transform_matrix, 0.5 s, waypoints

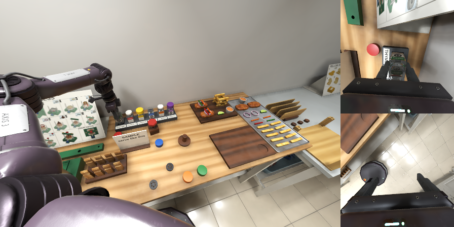R 362 -506 269, 0 0 -100, 0 -100 0, 110. L 494 522 102, 0 0 -100, 81 58 0, 43. Base. Head 20 44. Camera 131 28 617, 67 25 -70, 34 -94 0
right matrix: 1.000 -0.001 -0.002 0.362 0.000 -1.000 0.001 -0.506 -0.002 -0.001 -1.000 0.269; gripper: 0.110
left matrix: -0.581 0.814 0.001 0.494 0.814 0.581 -0.002 0.522 -0.002 -0.001 -1.000 0.102; gripper: 0.043
base: 0.000 0.000 0.000
head: 0.352 0.775

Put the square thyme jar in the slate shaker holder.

right matrix: 1.000 0.000 -0.002 0.362 0.000 -1.000 0.003 -0.506 -0.002 -0.003 -1.000 0.269
left matrix: -0.587 0.809 0.000 0.496 0.809 0.587 -0.001 0.520 -0.001 -0.001 -1.000 0.094; gripper: 0.038
